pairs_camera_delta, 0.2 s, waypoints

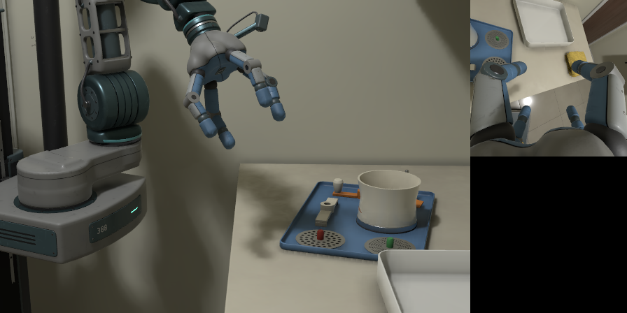R 16 -60 1262, 41 87 -28, -81 21 -54, 115, tips 0 -66 157, 69 0 158, 0 69 158, -69 0 158. Camera 564, 0 -96 -29

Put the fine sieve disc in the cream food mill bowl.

position x=+10 y=+11 z=+42 rotation rx=+6.2 ry=-4.5 rz=-5.7 grip=-21 thumb thumb_x=+0 thumb_y=+12 thumb_z=+0 index index_x=-12 index_y=+0 index_z=+0 middle middle_x=+0 middle_y=-12 middle_z=+0 ring ring_x=+12 ring_y=+0 ring_z=+0
